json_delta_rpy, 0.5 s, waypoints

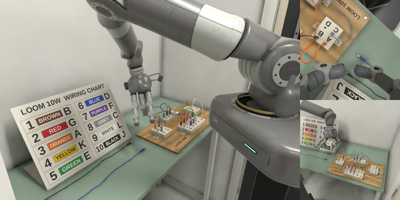R 238 -424 156, -19 15 -97, 32 94 8, 13, tips 0 -19 158, 30 125 157, 0 17 160, -30 125 157. Base. Camera 464 377 562, -27 -88 -38, -96 29 1

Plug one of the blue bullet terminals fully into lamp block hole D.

{"arm": {"position": {"x": 43.2, "y": 48.0, "z": -52.4}, "rotation": {"roll": 7.7, "pitch": 16.9, "yaw": 29.1}, "thumb": {"thumb_x": 0.0, "thumb_y": 0.1, "thumb_z": 0.0}, "index": {"index_x": 0.0, "index_y": 0.3, "index_z": 0.2}, "middle": {"middle_x": 0.0, "middle_y": -0.2, "middle_z": 0.2}, "ring": {"ring_x": 0.0, "ring_y": 0.3, "ring_z": -0.3}}}
